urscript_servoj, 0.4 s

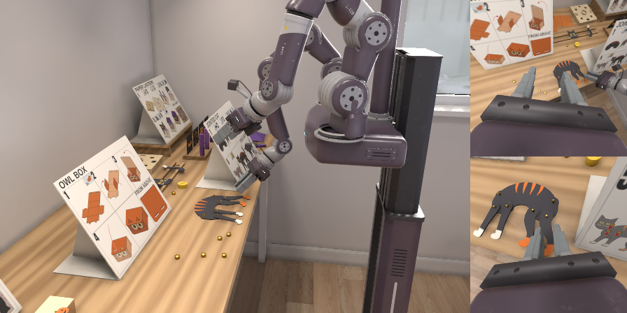R joints 3 43 81 74 -20 -62 171, 382 -138 842, 66 27 -70, 39 -92 1, 23. L joints 19 -18 50 132 -59 -39 -162, 372 170 1132, 67 -34 -66, -46 -89 0, 50. Torso joints 843. Base. Camera 135 1295 1478, 17 -93 -33, -98 -18 0
servoj([0.0532, 0.7434, 1.4093, 1.2909, -0.3551, -1.0753, 2.9852]) # right
rq_move(194) # right
servoj([0.3403, -0.3090, 0.8782, 2.3039, -1.0382, -0.6815, -2.8328]) # left
rq_move(120) # left
set_torso([0.843])
set_base([0.000, 0.000, 0.0000])

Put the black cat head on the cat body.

servoj([-0.2777, 0.6442, 1.2060, 1.3120, 0.2344, -0.7013, 2.9058]) # right
rq_move(90) # right
servoj([0.3387, -0.3101, 0.8777, 2.3046, -1.0369, -0.6804, -2.8324]) # left
set_base([0.000, 0.000, -0.0001])
